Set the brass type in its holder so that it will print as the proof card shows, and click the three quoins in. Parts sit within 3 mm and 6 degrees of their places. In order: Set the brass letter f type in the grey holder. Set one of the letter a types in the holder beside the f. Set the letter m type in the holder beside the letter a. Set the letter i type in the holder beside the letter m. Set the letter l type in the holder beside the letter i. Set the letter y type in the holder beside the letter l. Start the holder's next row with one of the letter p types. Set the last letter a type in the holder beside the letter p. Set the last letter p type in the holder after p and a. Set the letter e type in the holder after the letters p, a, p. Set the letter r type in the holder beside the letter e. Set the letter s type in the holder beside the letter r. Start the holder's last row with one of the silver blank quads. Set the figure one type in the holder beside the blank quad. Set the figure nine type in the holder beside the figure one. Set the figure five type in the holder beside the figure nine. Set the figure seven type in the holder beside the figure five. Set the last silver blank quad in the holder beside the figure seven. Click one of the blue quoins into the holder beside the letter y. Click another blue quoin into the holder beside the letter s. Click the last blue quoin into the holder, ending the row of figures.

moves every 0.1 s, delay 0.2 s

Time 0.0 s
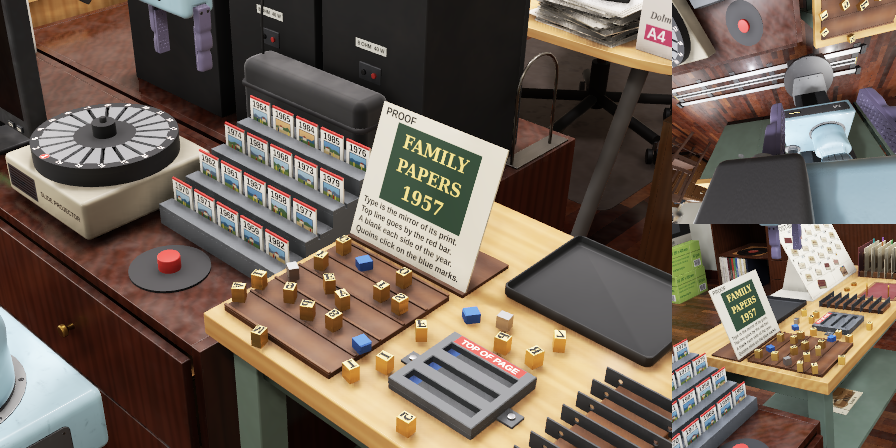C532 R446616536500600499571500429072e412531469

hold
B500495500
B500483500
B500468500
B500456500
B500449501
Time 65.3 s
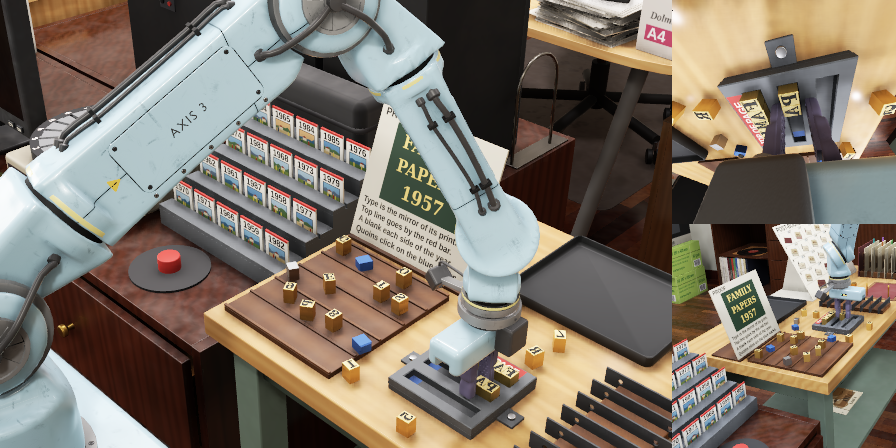C532 R541691469500600500429500429022e494572463

R492483505500492500500
R484486512500482500500
R475491519500471500500
R465496525499461499500
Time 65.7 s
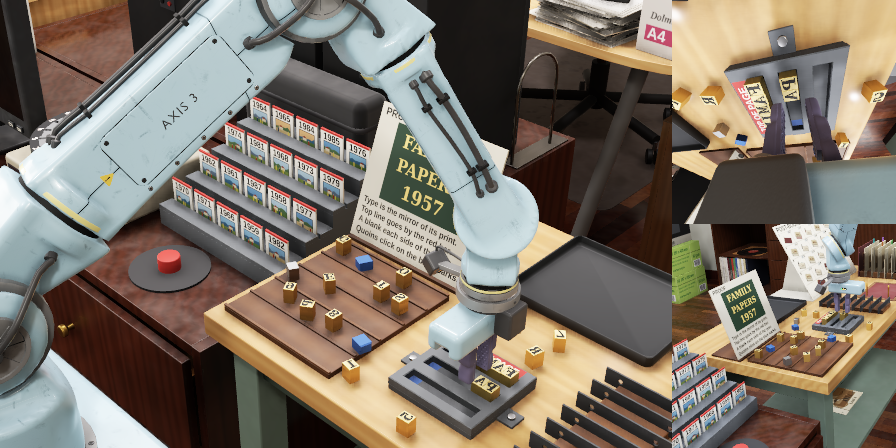C532 R538685470500600500436500424022e490566462

R460499528499456499500
R459500529500455500500
R459500527500454500500
R459499527500454500500
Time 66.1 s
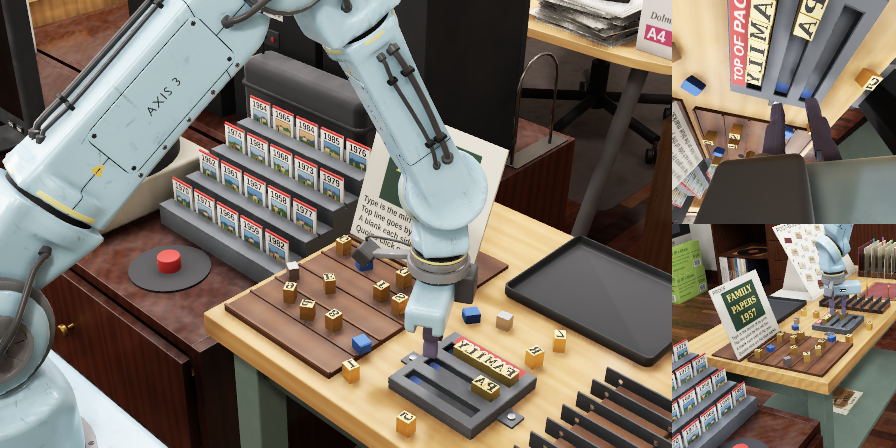C532 R523683481500600500490500401022e483561464

R458500527499454500500
R458501527499454500500
R460502526500455500500
R462503524500456500500
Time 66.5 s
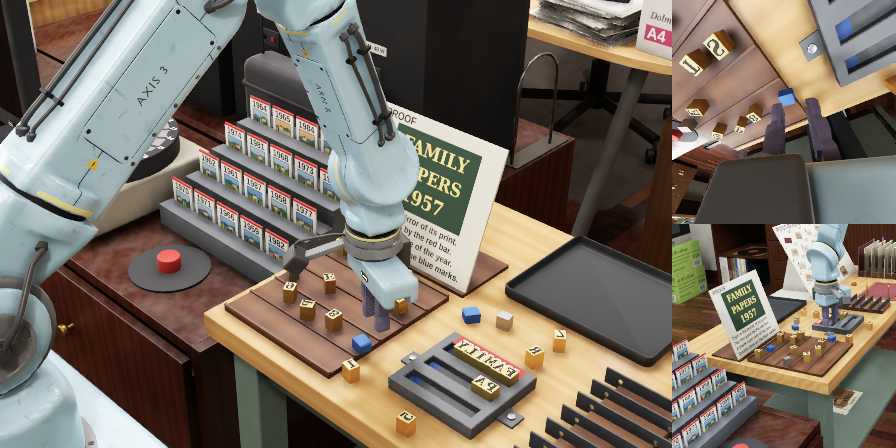C532 R504683493500600500557500418022e476558468

R467503521500462500500
R475503515500473500500
R486503509500484500500
R494502504500493500500
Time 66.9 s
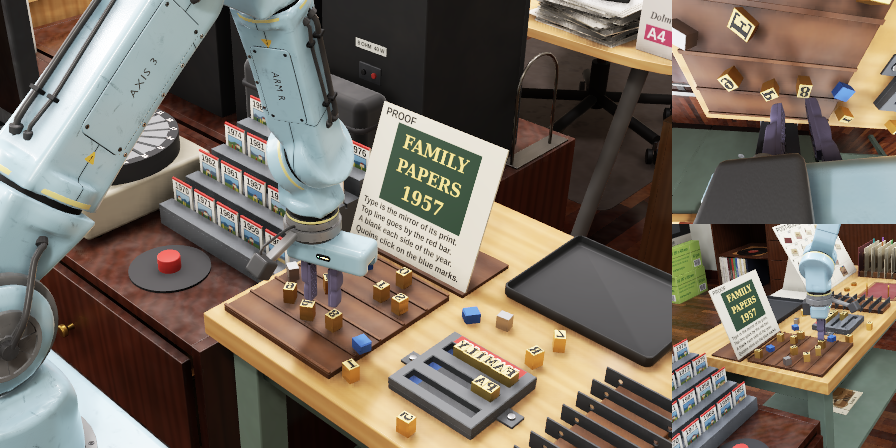C532 R489684502500600500594500465022e471558473

hold
hold
hold
hold
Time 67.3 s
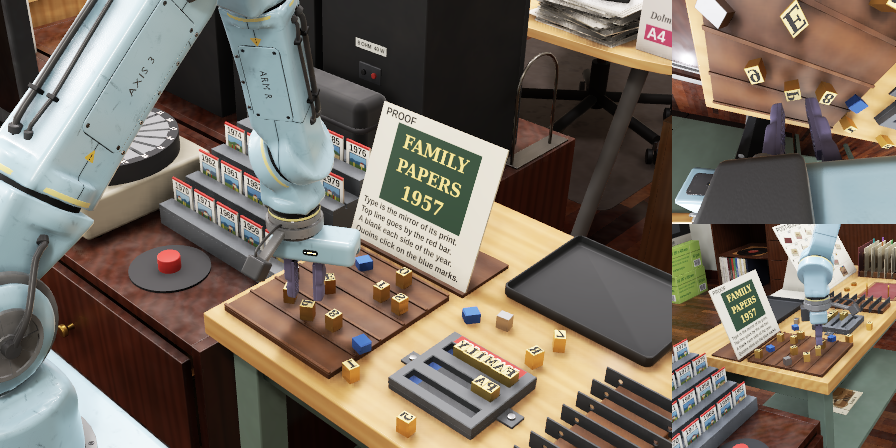C532 R486685504500600500597500475022e471558474

R500502500
R500505500
R501511500
R501514500
R502512500
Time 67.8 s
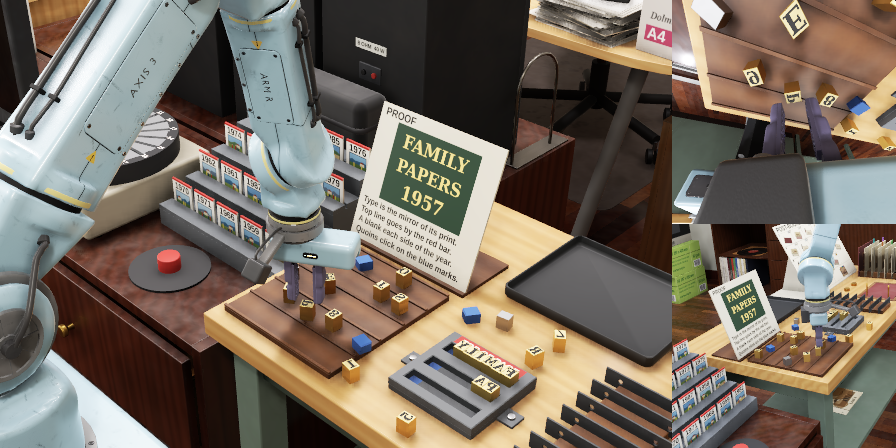C532 R486687504500600500597500475022e472560476

R502507500500500500490
hold
R500501500
hold
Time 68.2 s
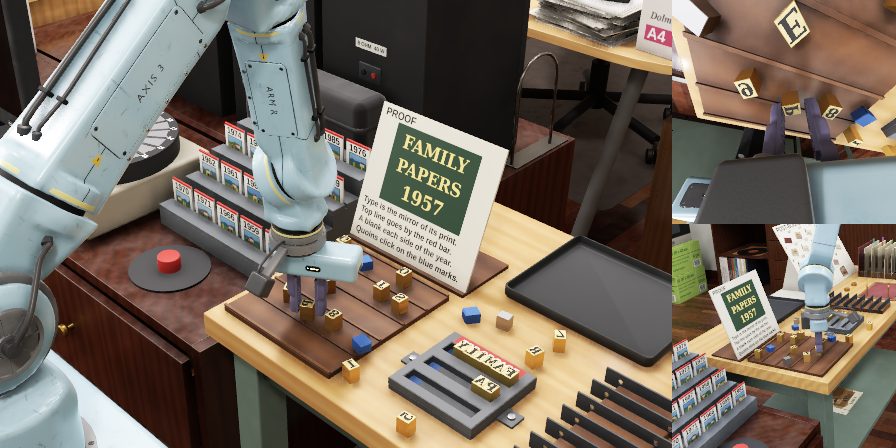C532 R487691504500600500597500475017e473563477

hold
R500498500500500500494
R500494500
R501485499500501500500
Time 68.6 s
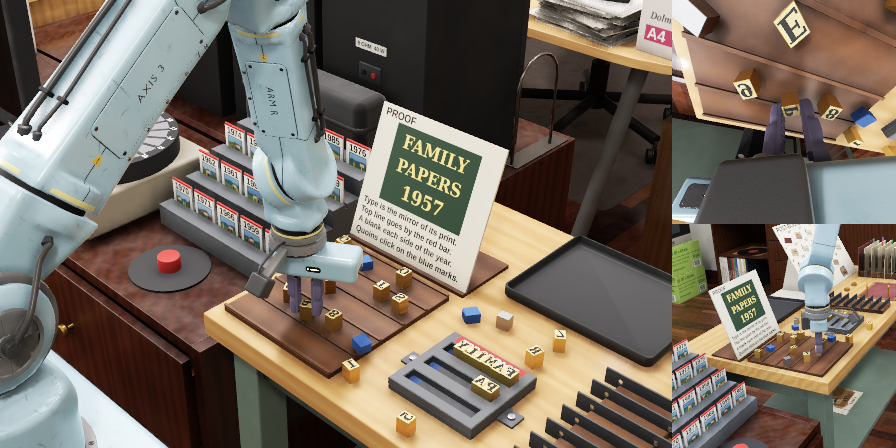C532 R487691504500600500597500475016e473563477

R503478498500504500500
R510478493500513500500
R519484488500523500500
R528491483500534501500
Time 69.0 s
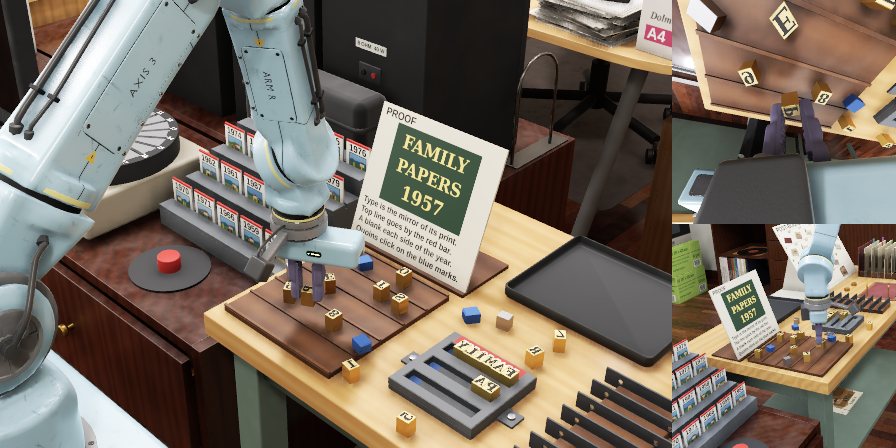C532 R489683503500600500594500466016e471557472

R535496479500542501500
R538499476500546500500
R538500476500546500500e514504490
R538500475500546500500e515506490
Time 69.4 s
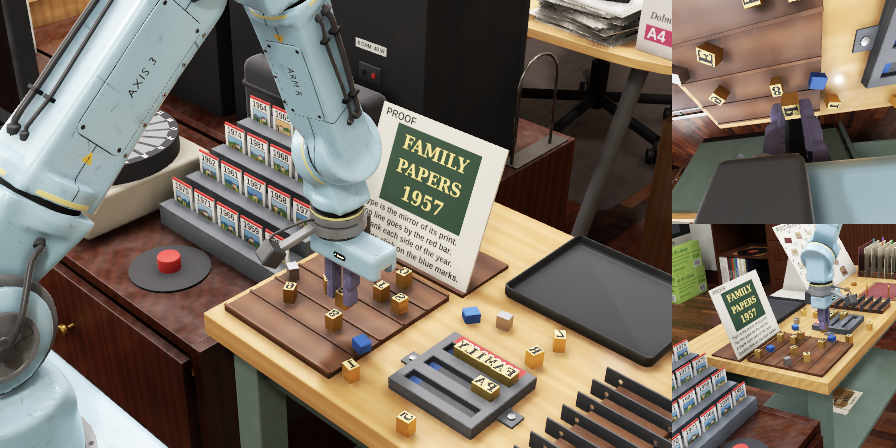C532 R503680494500600500559500419016e475556467

R540501474500546500500
R539502474500546500500
R539503474500546500500
R537505475500544500500
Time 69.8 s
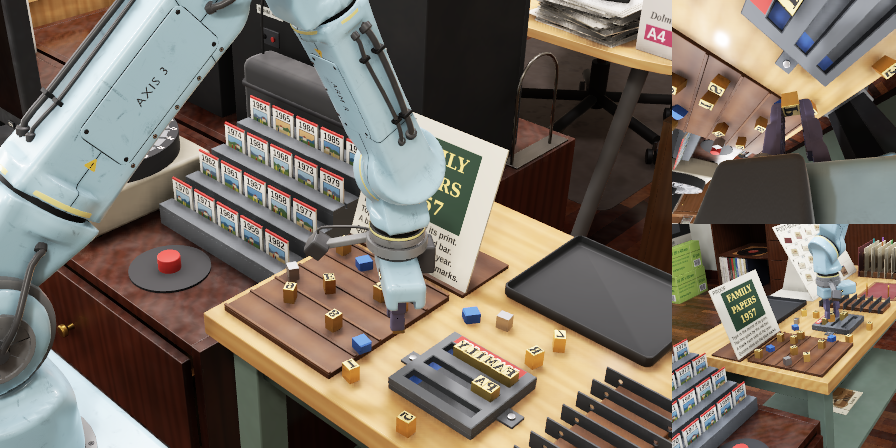C532 R520681483500600500493500400016e481560464

R535507476500541500500
R528507480500533499500
R519505486500523499500
R510503492500512500500
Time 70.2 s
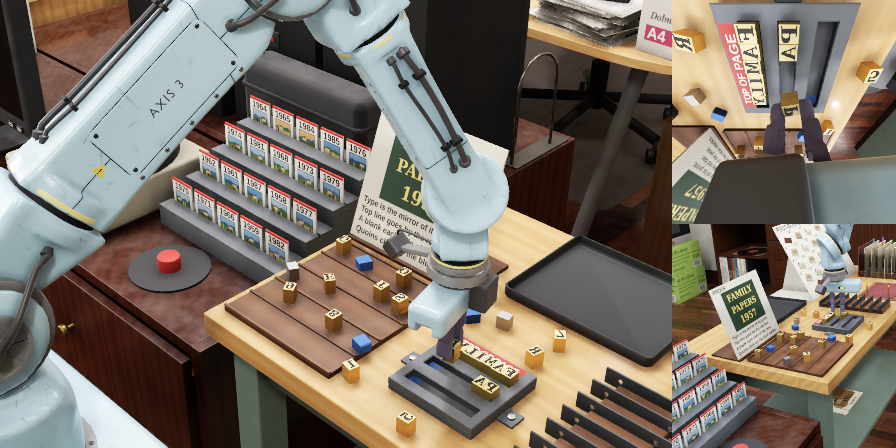C532 R535683474500600500437500422016e488565464

hold
R500501499500501500500
hold
hold
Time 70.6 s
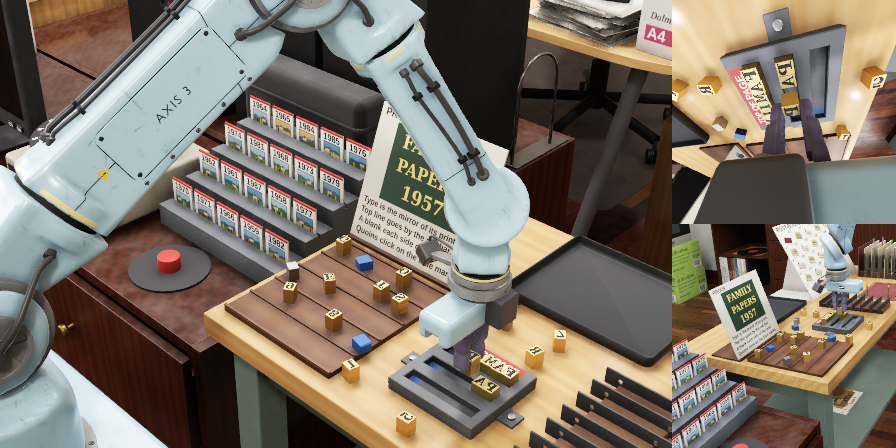C532 R538684472500600500429500430016e489567464

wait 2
R500502500
R500505500
R500507500
R500509500
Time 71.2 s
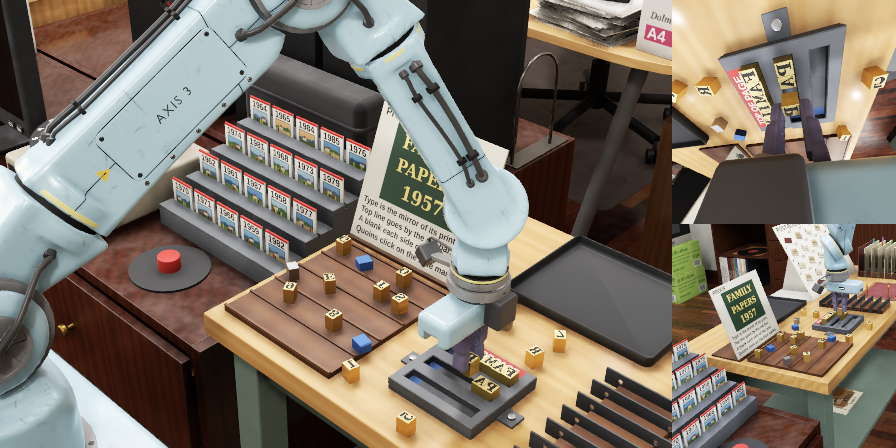C532 R538686472500600500429500430016e490568464

R501510500
R501509499
R501508499
R501506499
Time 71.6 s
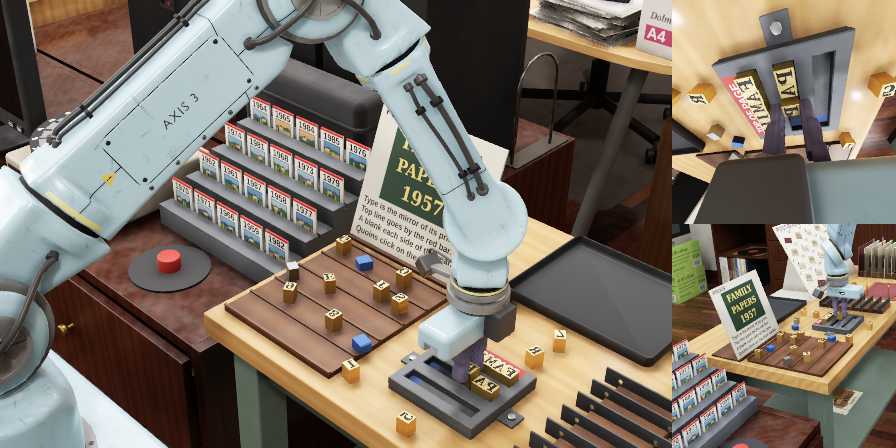C532 R538690471500600500429500430016e492570464

hold
hold
hold
R500501500500500500510
R500501500500500500506
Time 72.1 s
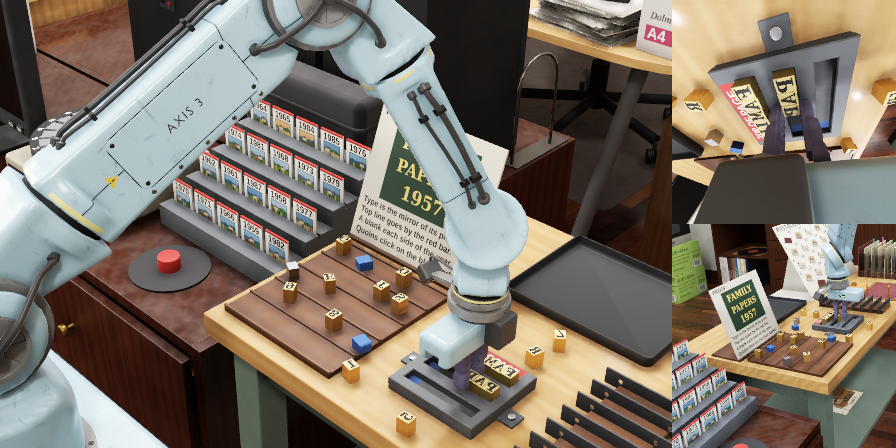C532 R538691471500600500429500430016e492571464

hold
hold
R501499500
R501496500
R500491501
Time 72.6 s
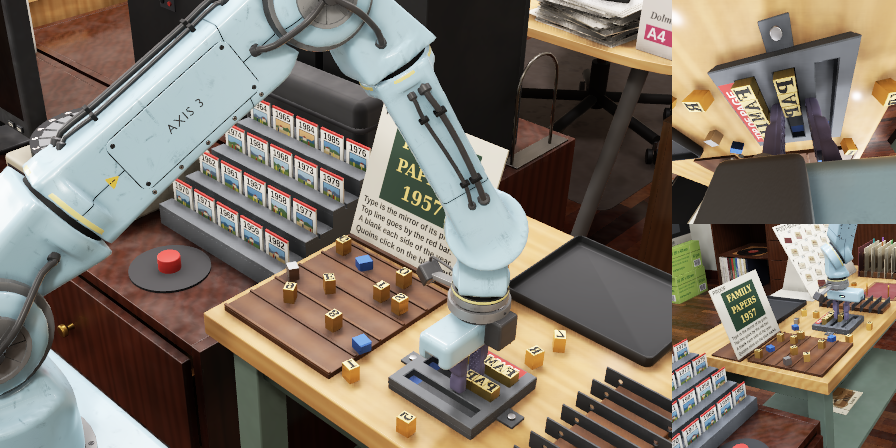C532 R538691471500600500429500430022e493572464

R499485503500499500500
R494483509500495500500
R485486519500490500500
R476492530500484500500
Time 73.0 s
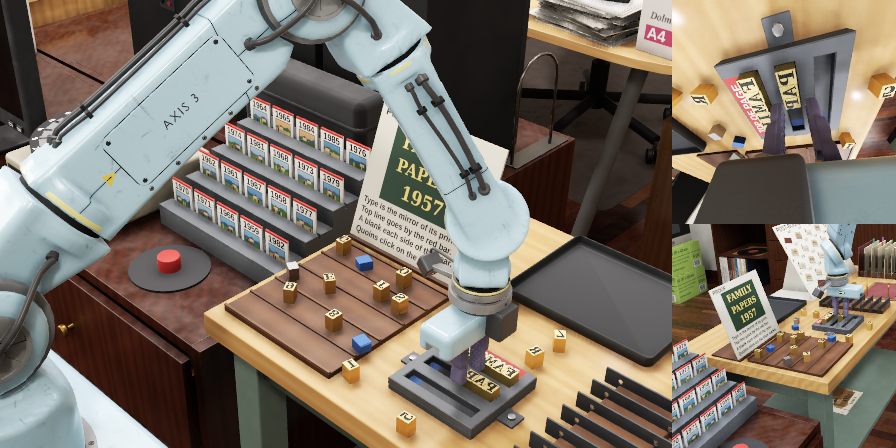C532 R538686472500600500430500429022e489568464

R468497539500478500500
R464499546500475500500
R462500547500475500500
R463501547500474500500
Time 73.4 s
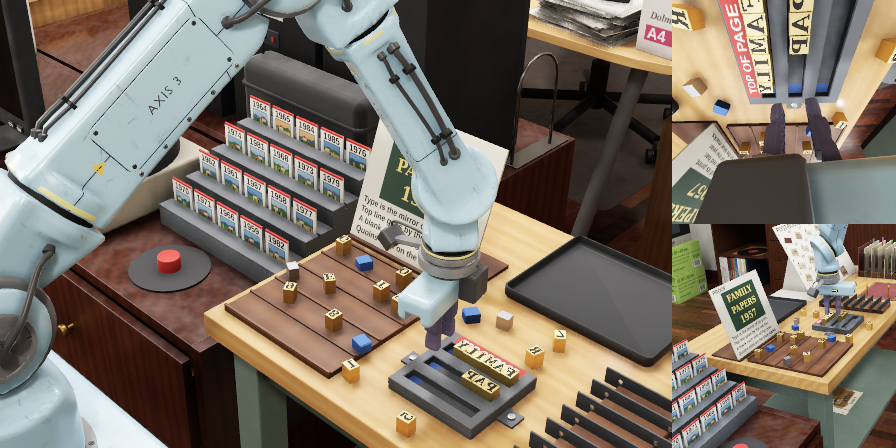C532 R526683486500600500452500412022e481564471

R462501547500474500500
R462502546500474500500
R463503545500475500500
R469503538500479500500
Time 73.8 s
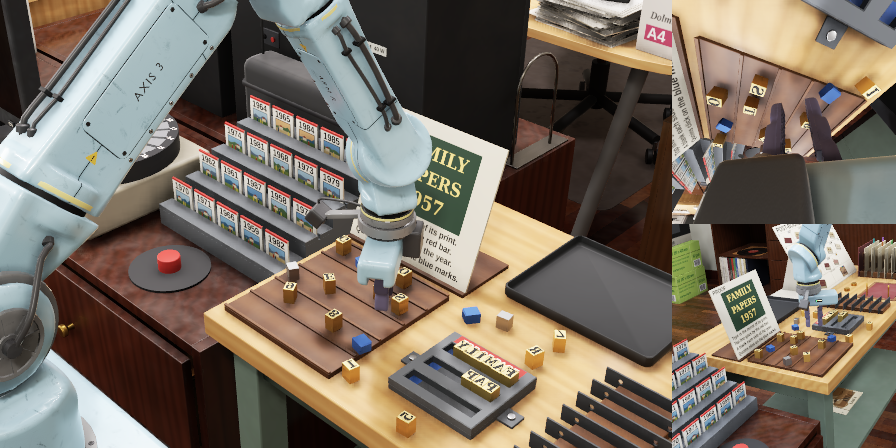C532 R509684506500600500489500401022e471564480

R477503528500485500500
R486503516500491500500
R494502508500496500500
hold
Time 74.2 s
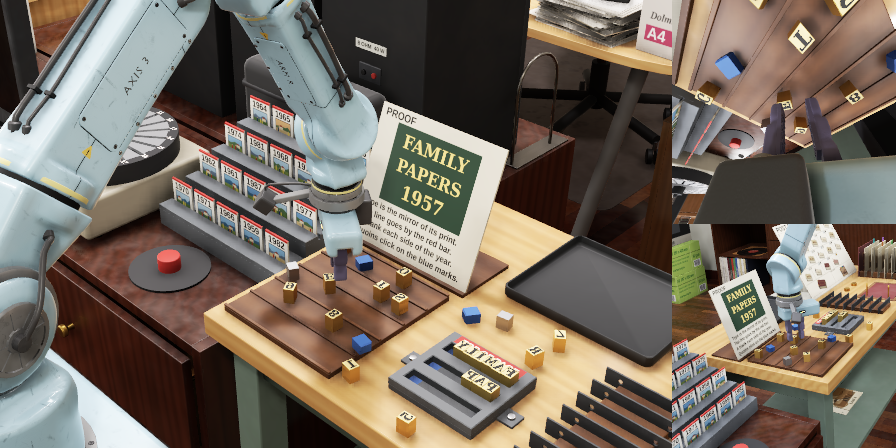C532 R497685521500600500517500401022e465566487

hold
hold
hold
R500502500
R500505500
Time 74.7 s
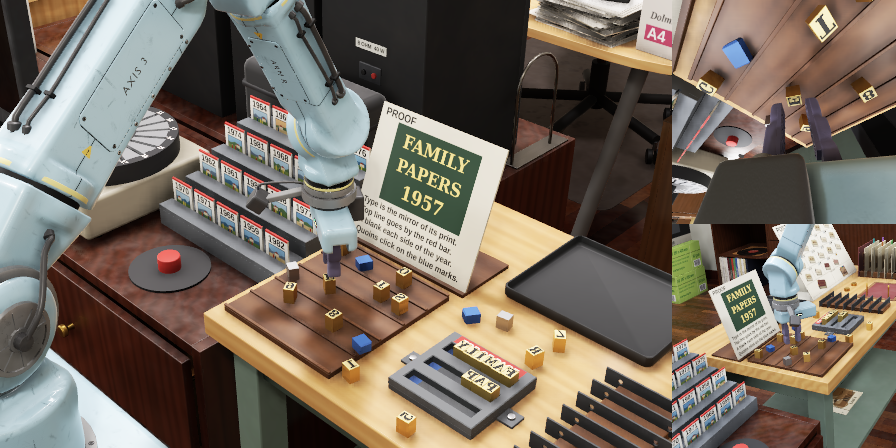C532 R496685522500600500519500402022e465566487

R501510499
R501514499
R500512499
R500507499500500500490
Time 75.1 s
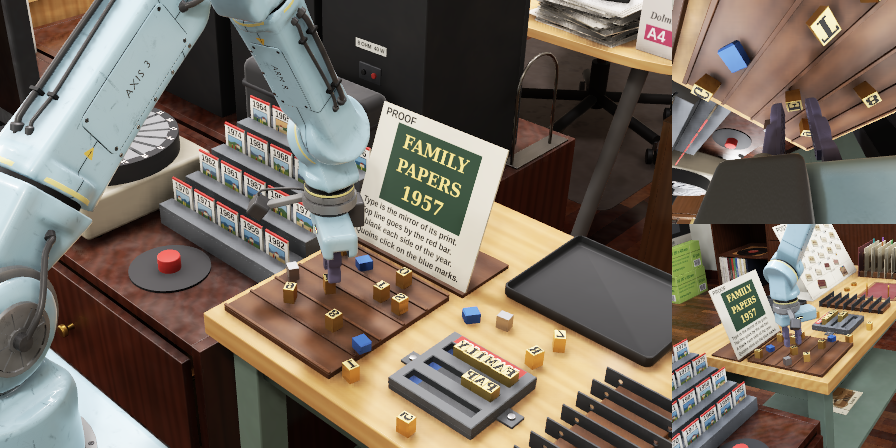C532 R496689522500600500519500402022e467569488

hold
hold
hold
hold
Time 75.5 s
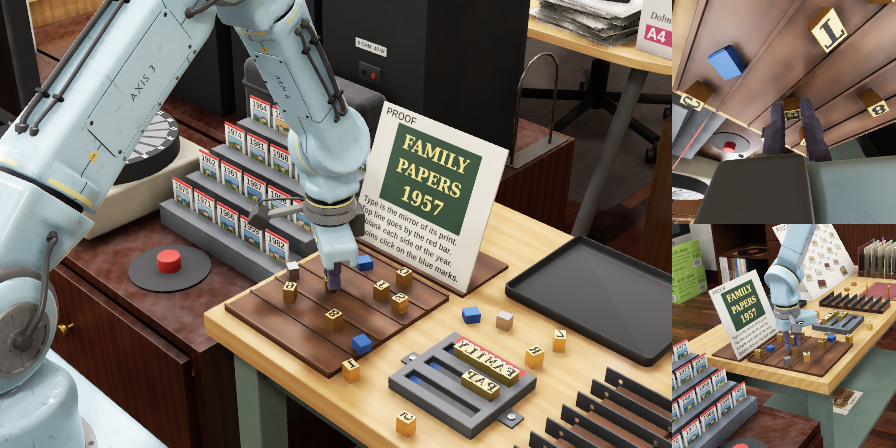C532 R496691521500600500519500402017e467570489

R500498500500500500494
R500494499
R501485498500498500500
R502478497500495500500
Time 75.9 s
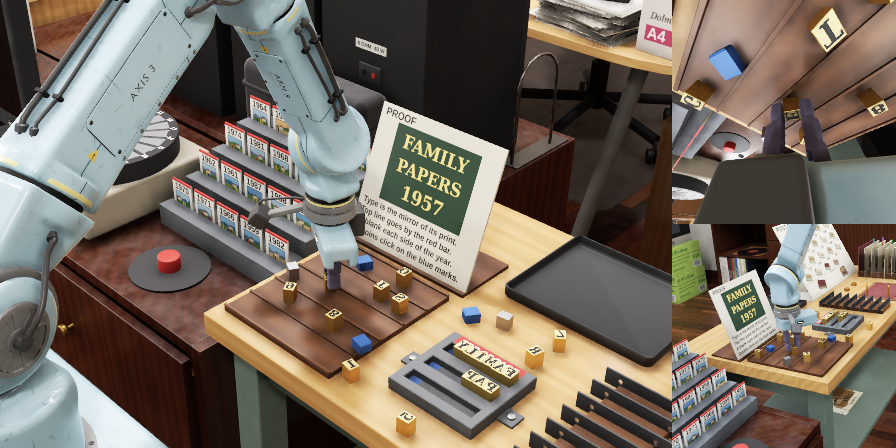C532 R496690521500600500519500402016e467569488

R507478490500487500500
R512483481500477500500
R518491471500466500500
R523496466500457500500
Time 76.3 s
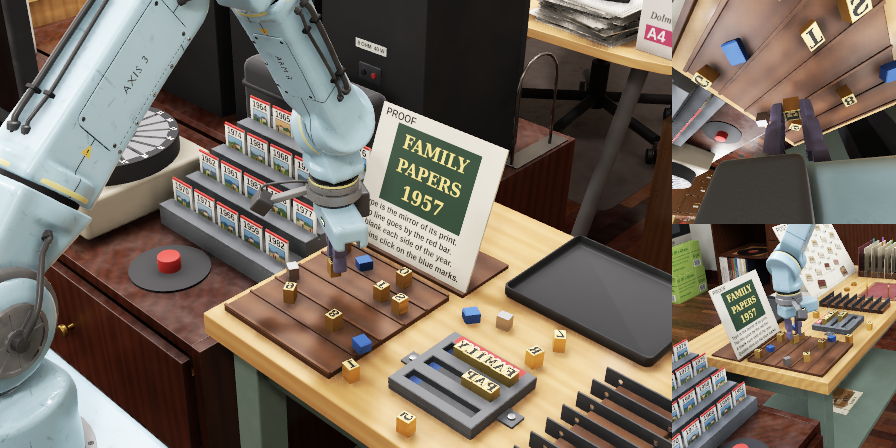C532 R499681517500600500538500408016e468563481

R525499463499454500500
R525499462499453500500
R526500461500453500500
R526501461500454500500
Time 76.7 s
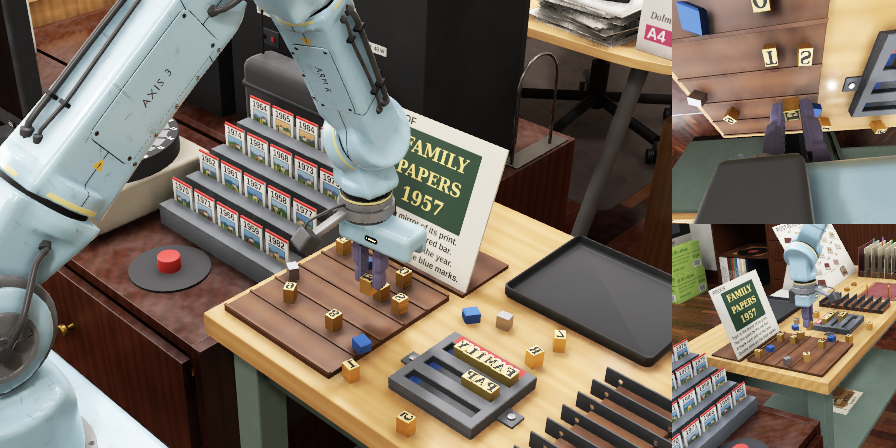C532 R510680501500600499588500453016e481561466

R526502461500454499500
R528503460500452499500
R528505461500453500500
R526507464500457500500
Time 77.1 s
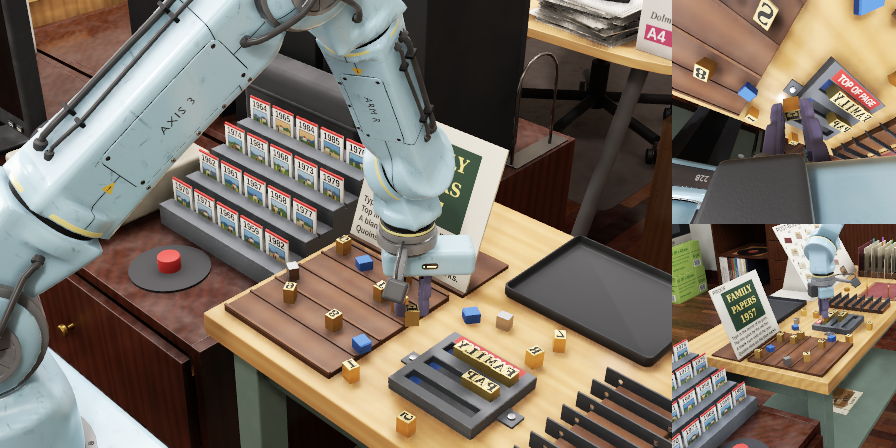C532 R522681484500600500598500522016e492562448

R521506472500466500500
R515505481500477500500
R507504491499488500500
R502502497500495500500
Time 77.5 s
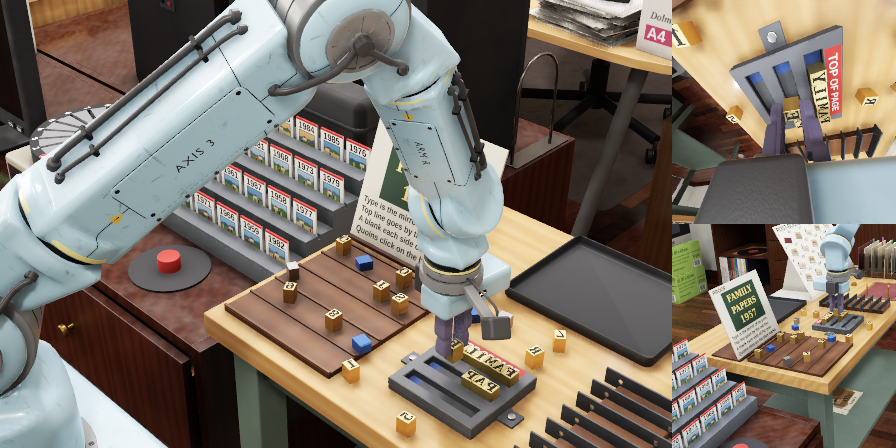C532 R532684472500600500574500567016e500566435

hold
hold
R500500500
hold
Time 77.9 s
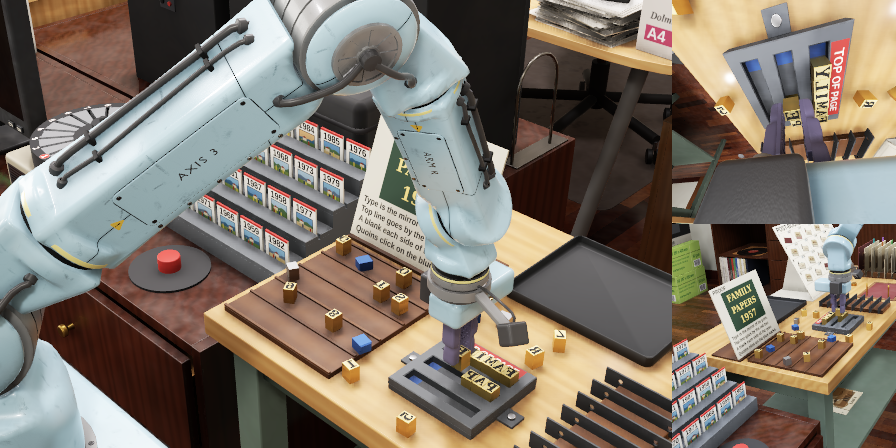C532 R532684471500600500571500571016e501567434

hold
R500501500
R500502500
R500504500
R500507500
R501509500
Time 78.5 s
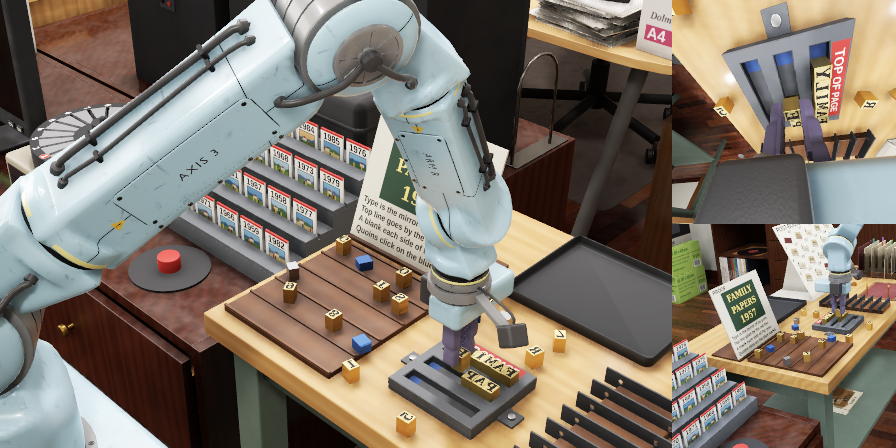C532 R532685471500600500571500570016e501567434

R501510501
R500510500
R500509499
R501506499
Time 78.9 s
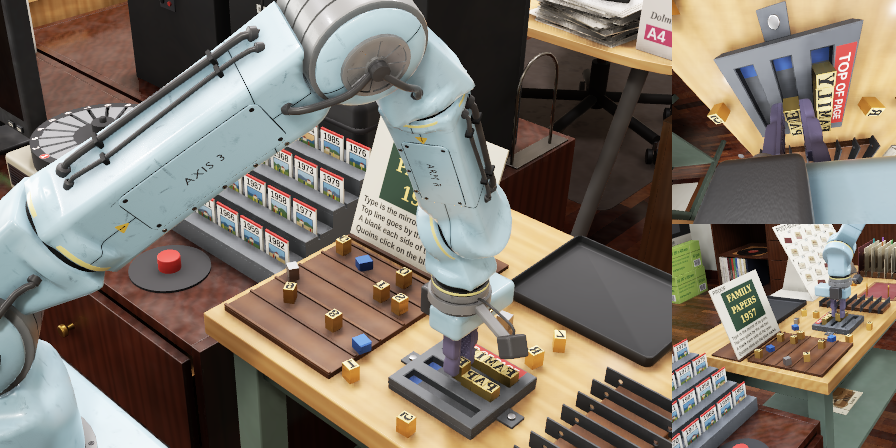C532 R532689471500600500571500571016e503570435

R502502499
hold
hold
hold
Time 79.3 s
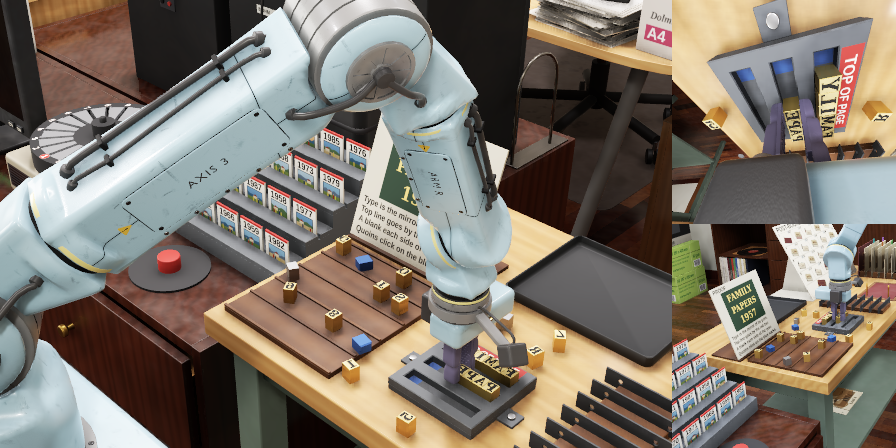C532 R533691471500600500571500570016e503571435

R500501500499500500510
R500501500499500500506
hold
hold
R500499500
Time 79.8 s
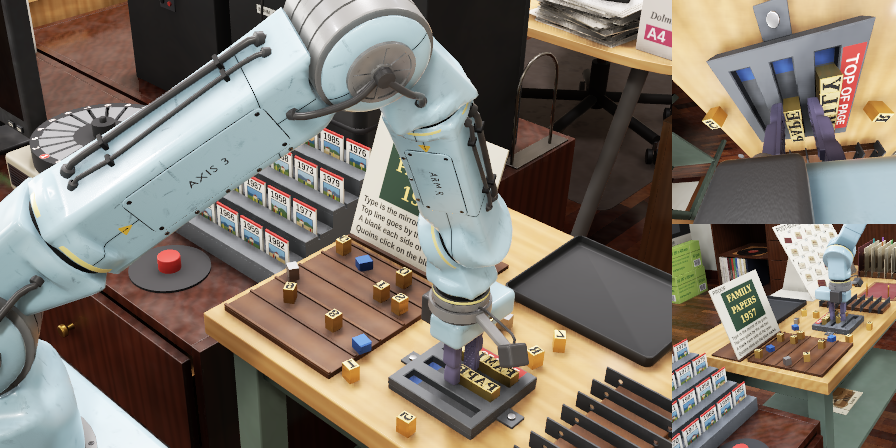C532 R533691471500600500571501570023e503571436

R499497499
R499493499
R500488500
R503487501500501500500
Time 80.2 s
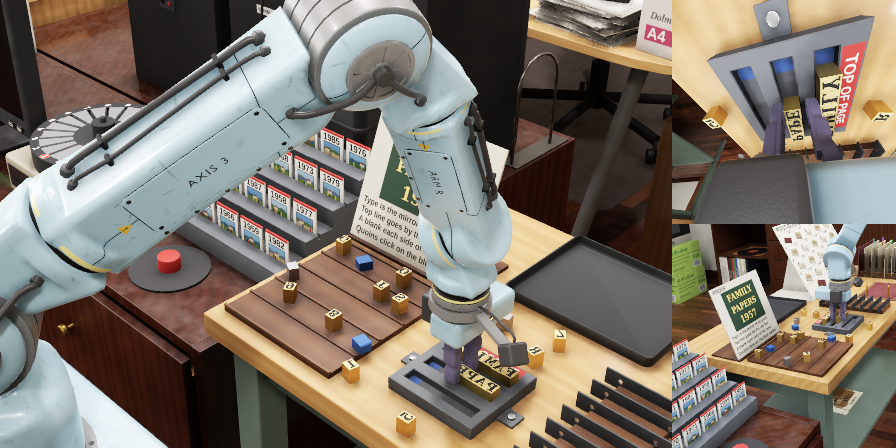C532 R532690471500600500571500571022e503570435

R507490503501502500500
R515495508500505500500
R527498514500508500500
R534501518500510500500
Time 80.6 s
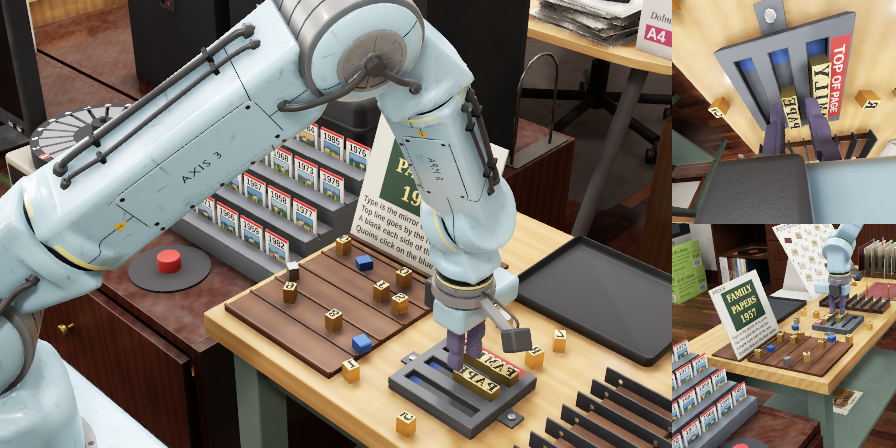C532 R535686472500600500573500569022e502569435

R538503518500511500500
R534504517500510500500
R526504513500507500500e510520506
R516502507500505499500
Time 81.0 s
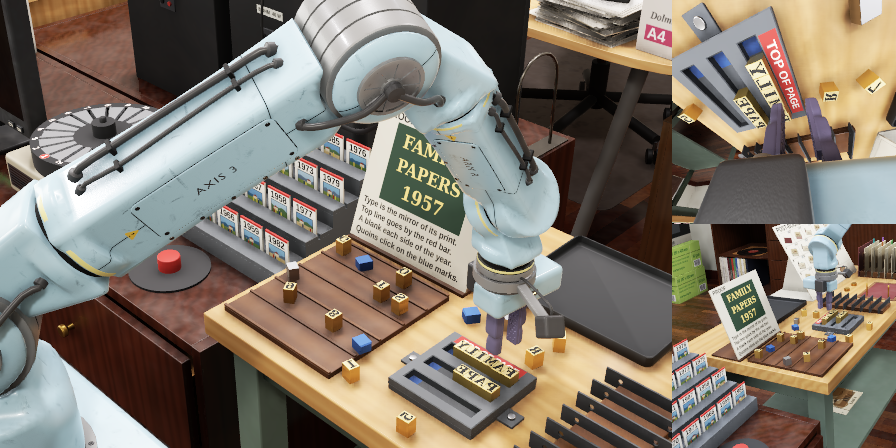C532 R549686479500600500582500557022e507579439

R507501503
hold
hold
hold
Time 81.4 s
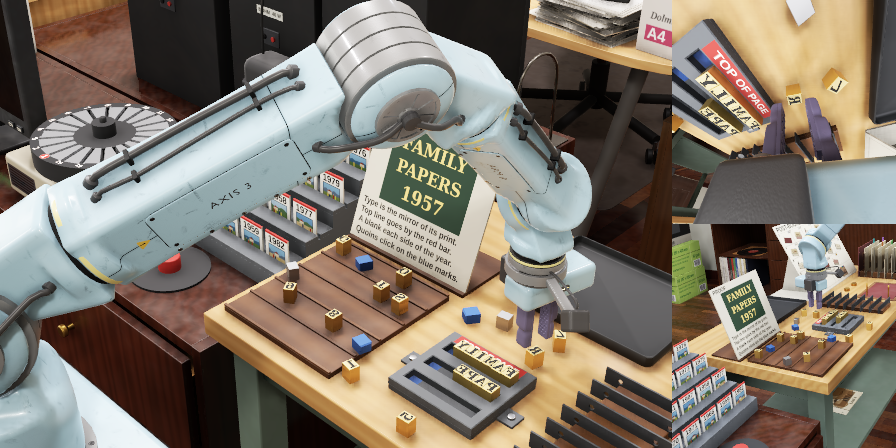C532 R555687482500600500586500552022e509582440

R500500500
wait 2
R500503500
R500506500
R501511501
R501514501
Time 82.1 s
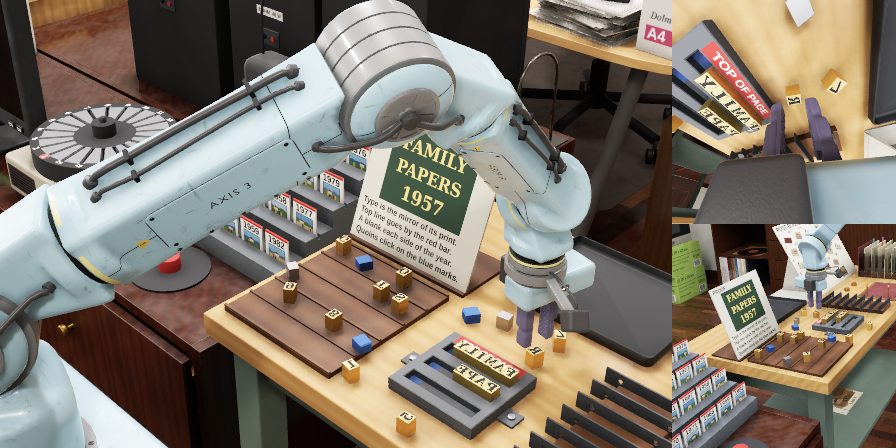C532 R555688482500600500585500552022e509583441

R501512501
R501507500
R501503500
hold
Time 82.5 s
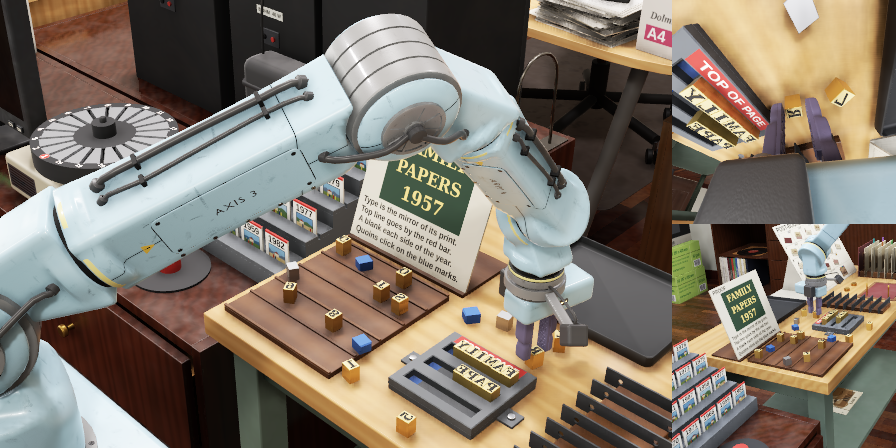C532 R556693483500600500585500552022e511586442

hold
R500500500500500500490
hold
hold
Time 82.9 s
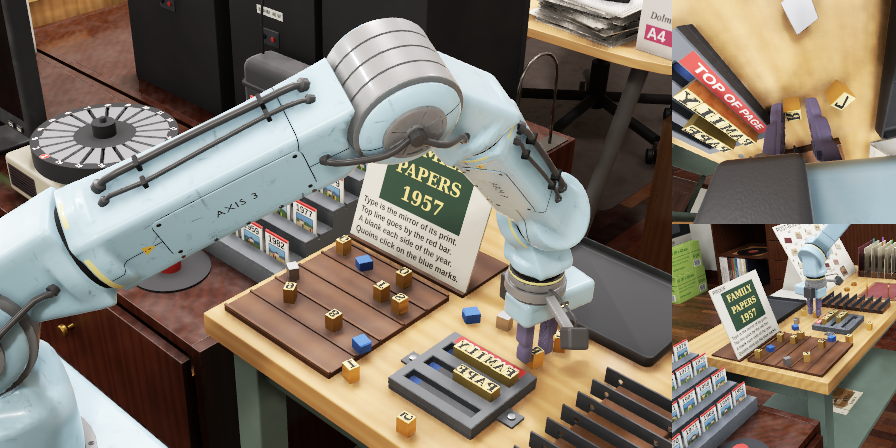C532 R556693483500600500585500552022e511586442

hold
hold
R500497500500500500494
R499493500
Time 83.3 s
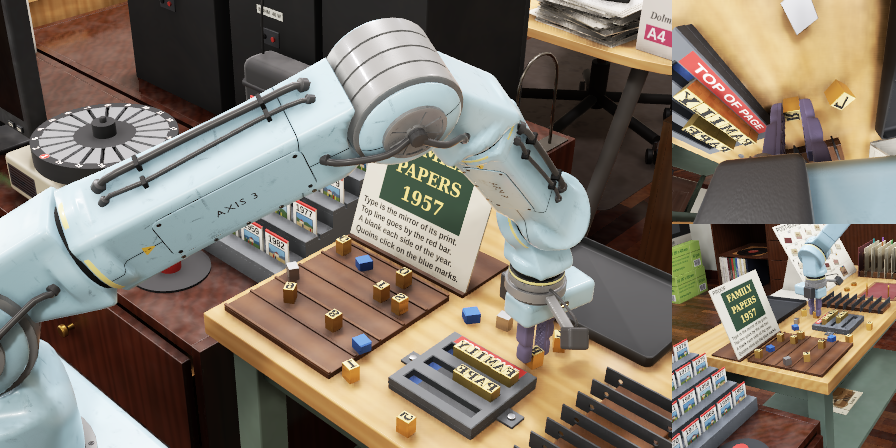C532 R556693483500600500585500552016e511587442

R498485499
R495478498500498500500
R483478495500495500500
R469484490500492501500
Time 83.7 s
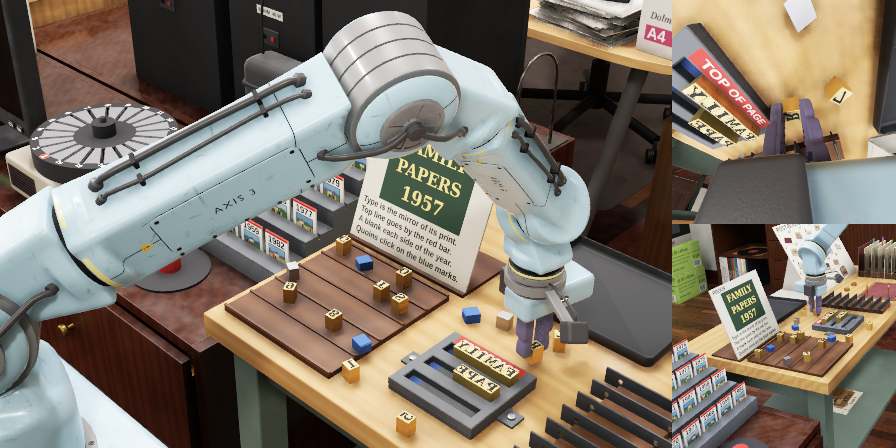C532 R555689482501600500585500552016e509582440

R457492486500489501500
R453499484500488500500
R458503487500490500500
R471504491500493501500
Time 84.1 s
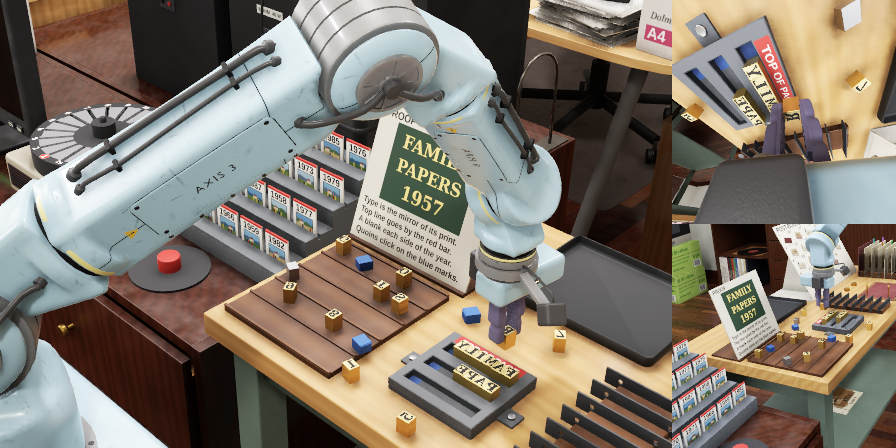C532 R541683477500600500577500563016e502570436

R485503495500496501500
R495501498
hold
hold
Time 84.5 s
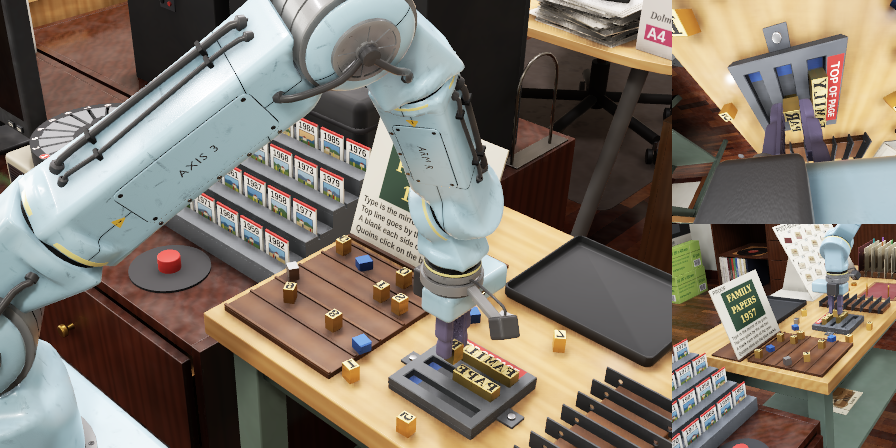C532 R530684474500600500571500570016e500567435

hold
R500501500
R499502499
R499505499
R500507500
R500509501
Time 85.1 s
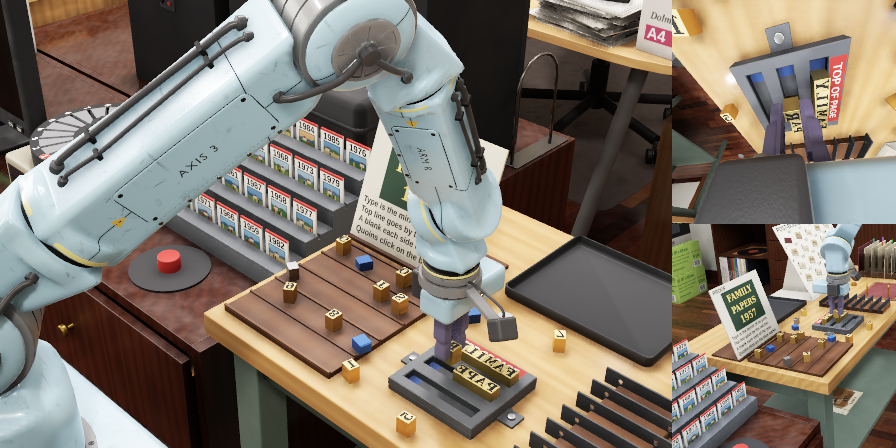C532 R530685474500600500571500570016e500567436

R500510500500499499500
R501510499
R501509499
R501506499
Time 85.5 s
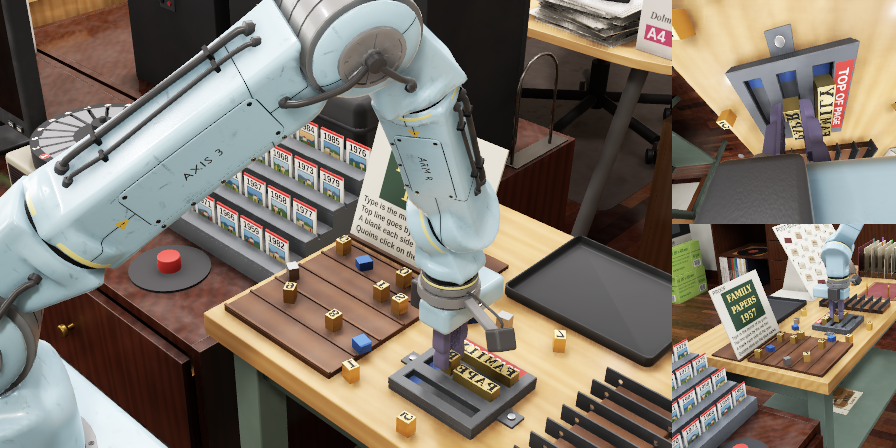C532 R530689474500600500571500571016e502570437

R501503499
hold
hold
R500501499500500500510
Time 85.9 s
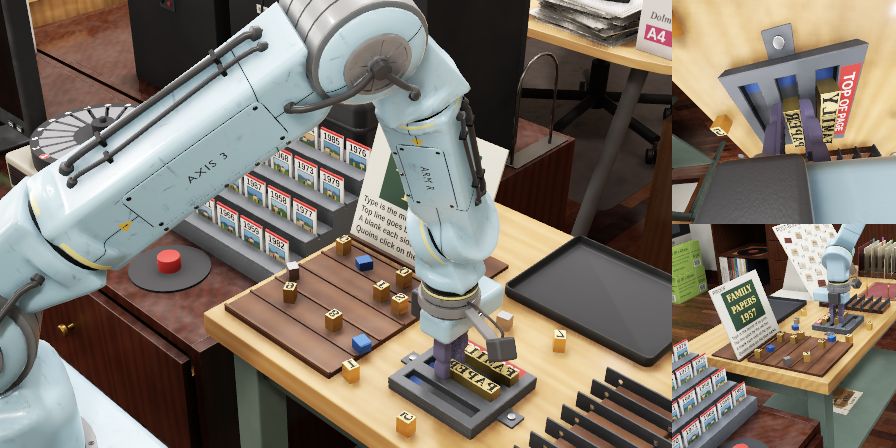C532 R530691473500600500571500571016e503571438

R500501499500500500506
hold
hold
R500498500
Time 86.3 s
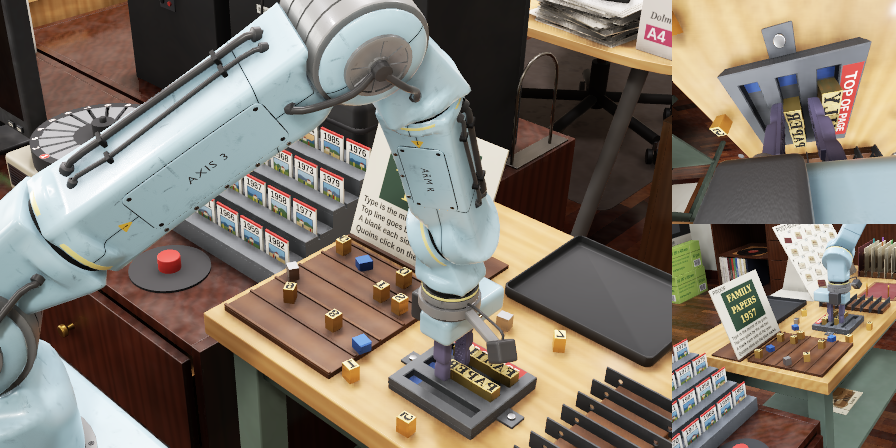C532 R530691473500600500571500571022e503571438

R500496500
R499491500
R499485500
R498483503
